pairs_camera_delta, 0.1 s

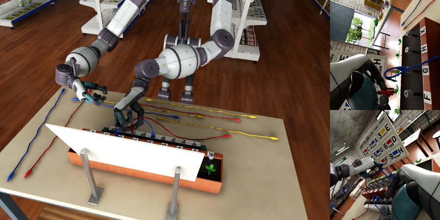R -272 -64 1094, 95 21 22, 2 67 -75, 12, tips 24 35 133, 26 81 135, 9 54 93. L -132 81 926, 23 97 8, 84 -24 48, 1, tips 23 -39 133, 28 -65 136, 9 -56 78. Base. Camera 861, 4 -75 -66

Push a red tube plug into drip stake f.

R: position x=-28 y=+8 z=-1 rotation rx=-0.2 ry=-1.8 rz=+1.9 grip=+1 thumb thumb_x=+0 thumb_y=-1 thumb_z=+0 index index_x=+0 index_y=+0 index_z=+0 middle middle_x=+0 middle_y=+0 middle_z=+0 | L: position x=-2 y=+22 z=+10 rotation rx=-0.6 ry=+0.0 rz=+0.2 grip=-1 thumb thumb_x=+3 thumb_y=-17 thumb_z=-7 index index_x=+3 index_y=+14 index_z=-9 middle middle_x=+0 middle_y=+0 middle_z=+0 | base forward=+0 left=+0 turn_left=+0.0
